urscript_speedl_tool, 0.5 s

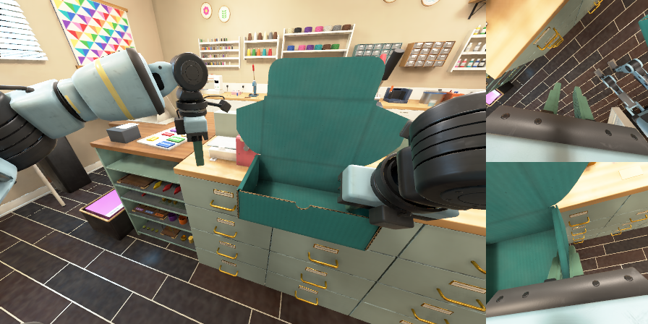R 217 227 226, 18 82 55, 95 0 -31, 9. L -121 216 394, -2 100 0, 32 0 -95, 24. Base. Head 18 30. Camera 1238, 0 50 87, 100 0 0

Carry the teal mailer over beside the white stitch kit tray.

speedl(in_tool([0.000, 0.000, 0.000, 0.00, 0.00, 0.00]), a=5) # right
rq_move(255) # right
speedl(in_tool([0.000, 0.000, 0.000, 0.00, 0.00, 0.00]), a=5) # left
rq_move(199) # left
set_base([0.010, 0.043, 0.000])
set_head([0.00, 0.00])
